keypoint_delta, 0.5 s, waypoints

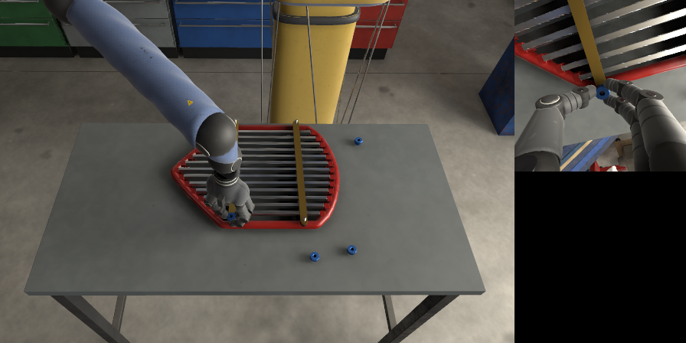R -65 963 547, 0 100 0, 94 0 -34, 10, tips 0 -17 175, 15 16 177, -15 16 178. Base. Camera 1881, 1 81 59, 100 -1 0

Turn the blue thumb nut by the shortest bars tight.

R503499503523500508476500490t500518492i500488495m500486495 B500500500
